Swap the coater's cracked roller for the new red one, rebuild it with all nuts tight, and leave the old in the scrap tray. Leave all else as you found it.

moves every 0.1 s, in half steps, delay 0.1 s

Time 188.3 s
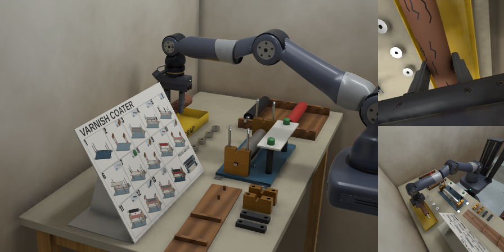C521 R491656675500600500409501542039e565586634

R502508500
hold
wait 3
R503494496
hold
hold
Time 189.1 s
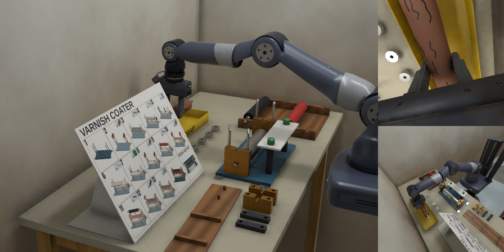C521 R491659675500600500410500543039e565587635

hold
R502516500
R502538500
R502550498
R500546500
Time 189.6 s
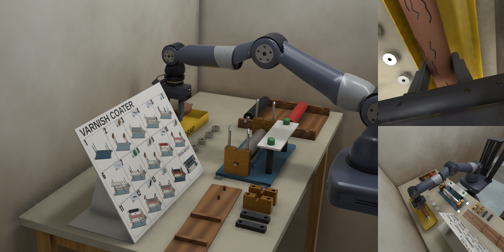C521 R491664675500600499410500543039e564589635

R502542498
R502532500
R502514500
R502504500500500500517
R502498498
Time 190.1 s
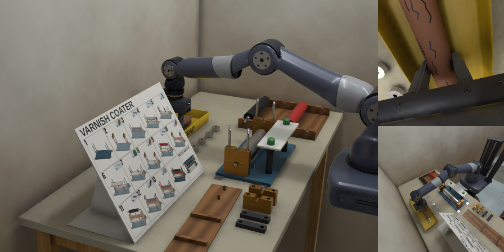C521 R491674675500600500410500543039e563593636

hold
hold
hold
hold
R502480500
R502456500
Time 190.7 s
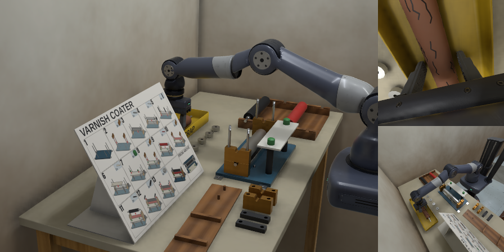C521 R491674675500600500410500543056e563593635

R502436500
R504426499500500500504
R510406502
R520390504
R539388507
